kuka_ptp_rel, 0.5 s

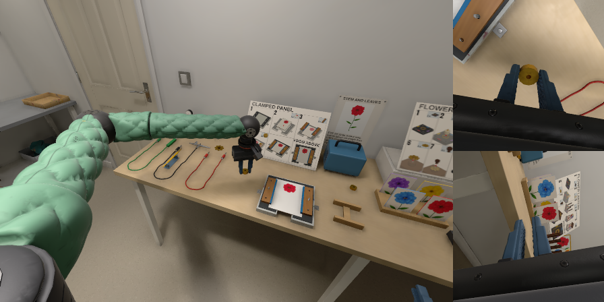R joints -31 32 0 130 131 17 -14, 557 -365 26, 100 6 -1, 1 0 100, 12. L joints 80 50 -90 108 82 -85 94, 738 231 117, 0 0 -100, -59 81 0, 27. Torso joints 707. Base. Head 25 35. Camera 138 38 663, 74 35 -58, 42 -91 0

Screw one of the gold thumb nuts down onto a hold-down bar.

R: PTP_REL {A1 -0.10, A2 -0.13, A3 0.08, A4 0.04, A5 -0.13, A6 -0.12, A7 0.02}
L: PTP_REL {A1 -2.12, A2 -9.65, A3 -0.31, A4 -4.40, A5 -2.76, A6 0.56, A7 29.03}
L: GRIP(15.0)
